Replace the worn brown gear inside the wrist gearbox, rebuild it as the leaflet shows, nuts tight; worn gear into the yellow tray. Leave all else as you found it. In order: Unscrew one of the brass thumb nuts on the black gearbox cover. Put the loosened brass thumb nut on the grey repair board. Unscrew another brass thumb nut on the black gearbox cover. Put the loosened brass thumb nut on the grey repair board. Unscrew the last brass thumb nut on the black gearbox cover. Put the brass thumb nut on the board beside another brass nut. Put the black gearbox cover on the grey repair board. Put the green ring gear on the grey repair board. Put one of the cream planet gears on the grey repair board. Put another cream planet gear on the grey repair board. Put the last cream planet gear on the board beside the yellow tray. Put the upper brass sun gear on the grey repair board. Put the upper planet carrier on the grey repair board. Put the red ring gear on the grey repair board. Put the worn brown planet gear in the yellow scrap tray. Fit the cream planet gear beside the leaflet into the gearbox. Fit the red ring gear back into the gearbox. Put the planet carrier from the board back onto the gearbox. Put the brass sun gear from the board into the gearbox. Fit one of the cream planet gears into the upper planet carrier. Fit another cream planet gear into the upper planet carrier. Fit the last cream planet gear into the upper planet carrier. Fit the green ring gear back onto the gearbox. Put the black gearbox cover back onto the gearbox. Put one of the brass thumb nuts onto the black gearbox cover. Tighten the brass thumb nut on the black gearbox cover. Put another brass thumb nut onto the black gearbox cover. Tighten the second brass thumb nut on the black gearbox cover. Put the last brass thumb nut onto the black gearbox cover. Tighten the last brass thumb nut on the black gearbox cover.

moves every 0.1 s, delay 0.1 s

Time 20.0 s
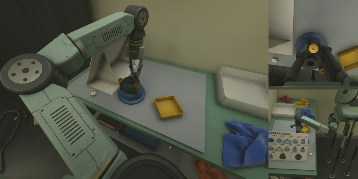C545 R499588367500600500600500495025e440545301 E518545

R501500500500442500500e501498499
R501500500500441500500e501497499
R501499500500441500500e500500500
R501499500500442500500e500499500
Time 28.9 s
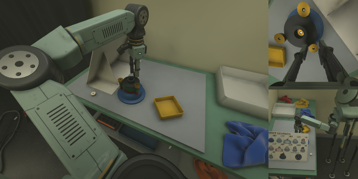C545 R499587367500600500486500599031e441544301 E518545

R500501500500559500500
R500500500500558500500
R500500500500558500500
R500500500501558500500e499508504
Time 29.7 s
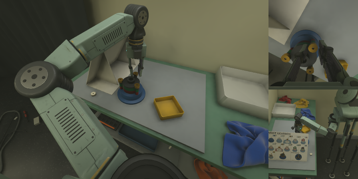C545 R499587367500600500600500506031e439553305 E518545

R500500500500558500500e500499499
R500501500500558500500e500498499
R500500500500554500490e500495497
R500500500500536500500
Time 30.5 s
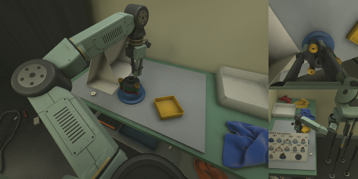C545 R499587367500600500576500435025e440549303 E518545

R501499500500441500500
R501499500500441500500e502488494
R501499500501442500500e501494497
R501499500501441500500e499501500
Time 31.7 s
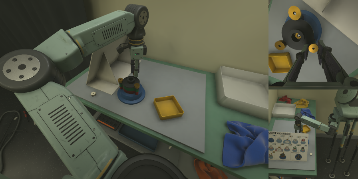C545 R499587367500600500468500595026e441543300 E518545

R500499500500486500500
R500501500500519500500
R500501500500545500500
R500500500500557500500
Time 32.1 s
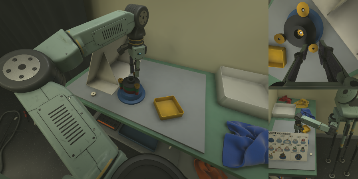C545 R499587367500600500486500599031e440545301 E518545

R500500500500558500500
R500500500500558500500
R500500500500560500500
R500501500500558500500e500506503
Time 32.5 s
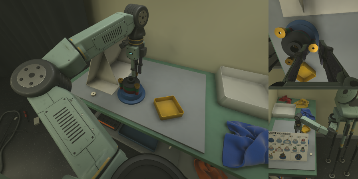C545 R499587367500600500558500581031e440551304 E518545

R500500500500559500500
R500500500500558500500e500498499
R500500500500558500500
R499500500501559500500e500496498
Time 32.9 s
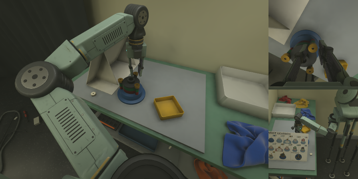C545 R499587367500600500600500497031e440553305 E518545

R500501500500560500500
R500500500500558500500e500498499
R500500500500555500490e500498499
R499499500500538500500
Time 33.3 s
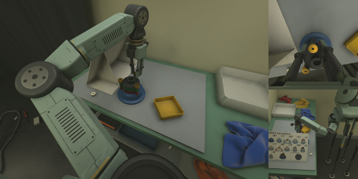C545 R499587367500600500562500422030e439553305 E518545

R500500500500518500500
R501500500500506500500
hold
hold
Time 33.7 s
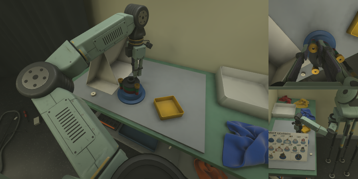C545 R499587367500600500549500413025e440554305 E518545

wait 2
R500501499500475500500
R500501499500451500500
R500501499500442500500
R500501500500442500500
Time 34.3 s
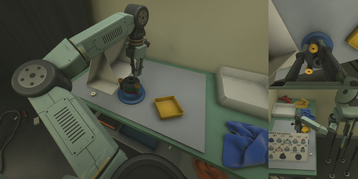C545 R499587367500600500582500443025e440549303 E518545

R500501499500441500500
R501501499500441500500e502493497
R501501500500441500500e501497499
R501501500500442499500e500501500
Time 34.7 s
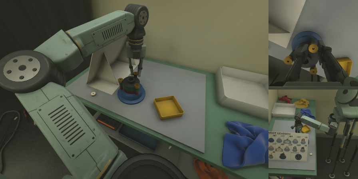C545 R499587367500600500596500527025e441544301 E518545

R501501500500440500500e500502501
R501501500499441500500e500502501
R501501500500441499500e500499500
R501501500500441499500e500499499
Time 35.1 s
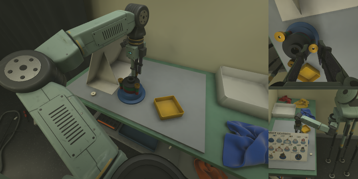C545 R499587367500600500540500591025e441544301 E518545

R501501500500441500500
R501501500500444500510e503491496
R501501500500462500506
R500501500500487500500
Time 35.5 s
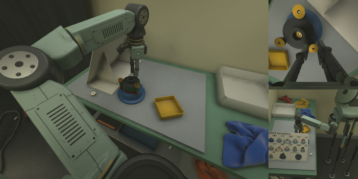C545 R499587367500600500467500594025e442541299 E518545

R499499500500518500500
R500499500500545500500e495519509
R500500501500558500500
R500501501500558500500
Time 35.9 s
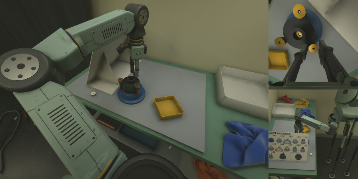C545 R499587367500600500486500599031e441544301 E518545

R500500500500559500500
R500500500500559500500
R500500500500558500500e500505503
R500500500500558501500
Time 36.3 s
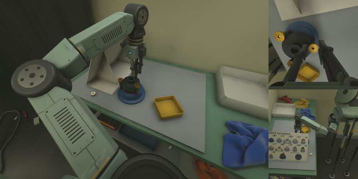C545 R499587367501600500575500567031e440552305 E518545

R500500500500560501500e500499500
R500501500500558500500e499500499
R500500500500559500500e499497497
R500500500500559500500e500500500
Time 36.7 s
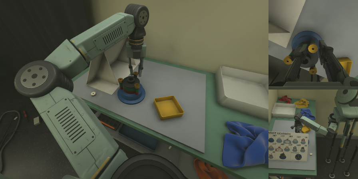C545 R499587367500600500599500485031e440552305 E518545

R500500500500559500500e500501501
R500500500500555500490e500499499
R500500500500537500500
R500500500500513500500
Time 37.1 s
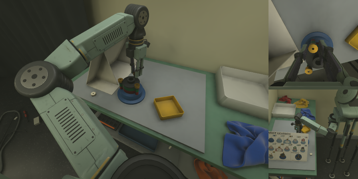C545 R499587367500600500562500421031e440552305 E518545

R500500500500482500500
R500500500500455500500
R500499500500443500500
R500500500500442500500
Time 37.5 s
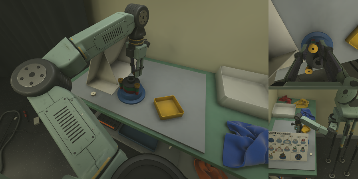C545 R499587367500600500583500444026e440548303 E518545

R500500499500442500500e502486493
R500500499500440500500e500493496
R500499499500441500500e500497498
R500499499500442500500e500499499
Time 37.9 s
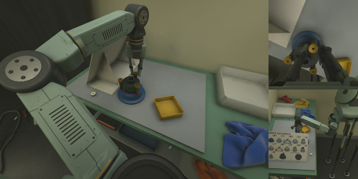C545 R499587367500600500598500518025e441544301 E518545

R500499500500442500500e499503501
R501499500500441500500e500500500
R501499500500441500500e499502500
R501499500500441500500e500497498
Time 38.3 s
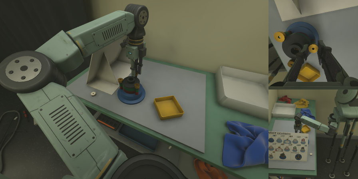C545 R499587367500600500550500586025e441544301 E518545

R501499500500442500500
R501499500500445500510e501495497
R501499500500464500506
R501499500500483500500
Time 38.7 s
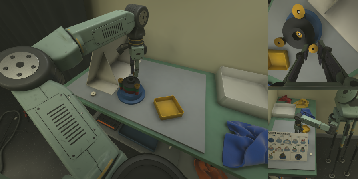C545 R499587367500600500461500592026e441542300 E518545

R500500499500494500500
hold
R499501500500500500500
hold
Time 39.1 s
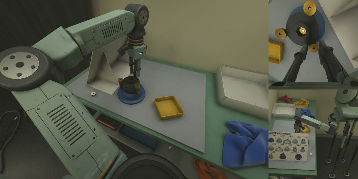C545 R499587367500600500453500588031e441542299 E518545

hold
hold
R500500500500524500500e497512506
R500500500500549500500
R500500501500558500500
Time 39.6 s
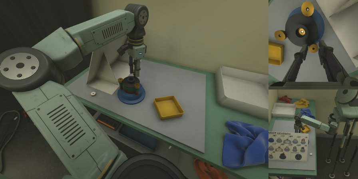C545 R499587367500600500465500594031e441544300 E518545

R500500500500558500500
R500500500500558500500
R500500500500559500500e499511505
R500500500500559500500e500504502
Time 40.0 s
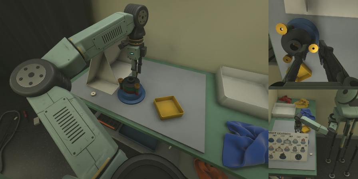C545 R499587367500600500559500581031e440553305 E518545

R500500500501558500500e500502501
R500500500501558500500e500499500
R500500500500558500500e500500500
R500500500500558500500e501498500
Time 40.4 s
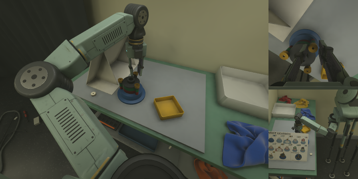C545 R499587367500600500600500506031e439553305 E518545

R500501500500558500500
R500500500500558500500e500499499
R500500500500556500490
R500499500500537500500
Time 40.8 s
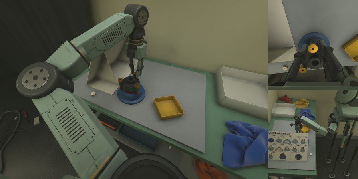C545 R499587367500600500570500428031e440553305 E518545

R500500500500514500500
R501501500500481500500
R501500500500455500500
R501500499500443500500
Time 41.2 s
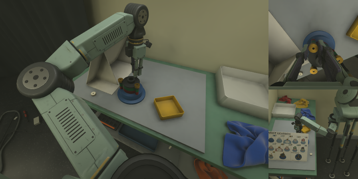C545 R499587367500600500569500427025e440551304 E518545

R501500499500441500500
R501500499500441500500
R501500500500441500500e502489495
R501500500500441500500
